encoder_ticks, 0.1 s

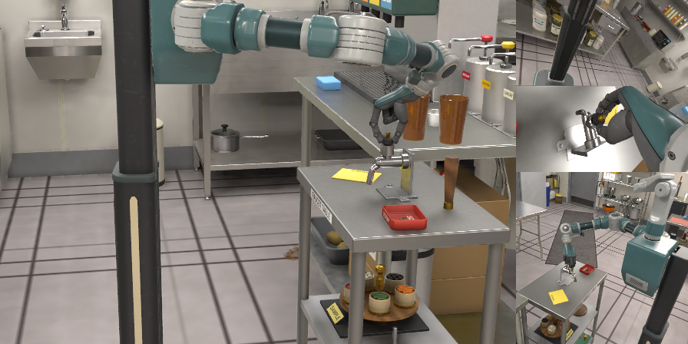R joints 88 23 -103 72 -50 84 76, 507 -15 143, -1 -1 -100, -84 55 1, 16, tips 8 32 123, 23 62 124, 7 63 125, -11 43 56, -22 42 51. Torso joints 780. Base. Camera 115 -1923 652, 4 95 -30, 100 -4 1
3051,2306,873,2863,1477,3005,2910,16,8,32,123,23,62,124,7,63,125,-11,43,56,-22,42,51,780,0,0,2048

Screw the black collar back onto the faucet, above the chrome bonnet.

3054,2354,873,2919,1479,2915,3022,0,22,61,111,21,49,120,6,47,118,-11,43,55,-22,42,51,780,0,0,2048
